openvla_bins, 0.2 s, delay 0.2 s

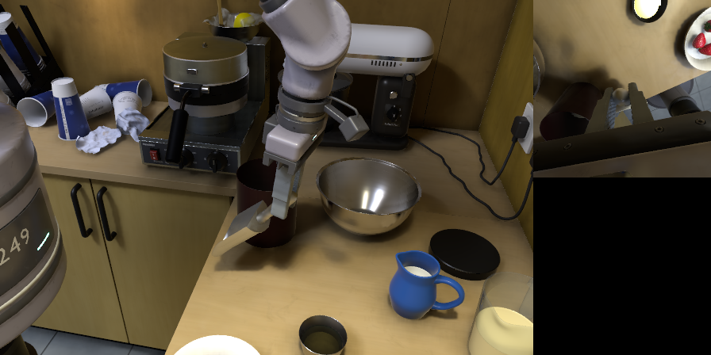R 27 40 689, -12 80 59, -44 49 -76, 21. Camera 1392, 1 -84 -54

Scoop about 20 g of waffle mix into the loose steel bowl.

127 100 108 125 149 138 29
